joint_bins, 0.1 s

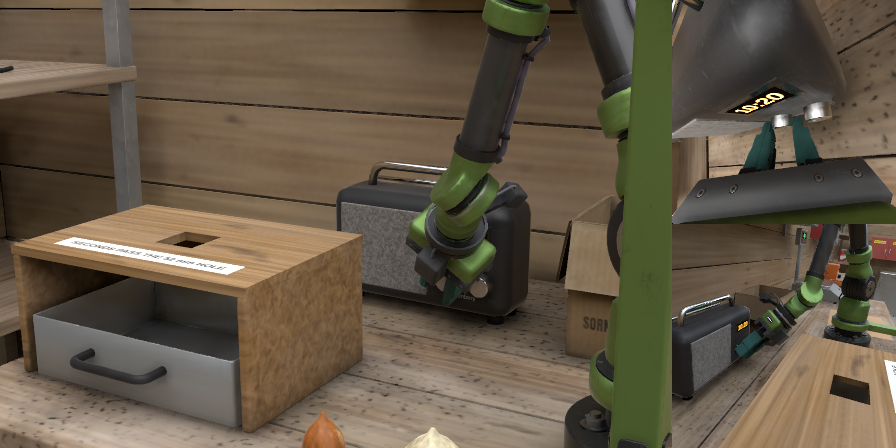R joints 30 23 4 138 -142 36 16, 333 -248 55, 40 -59 -70, -85 4 -52, 27. Camera -169 811 431, 51 -82 -25, -85 -52 -2

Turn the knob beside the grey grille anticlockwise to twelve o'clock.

117 128 119 121 165 119 94 1
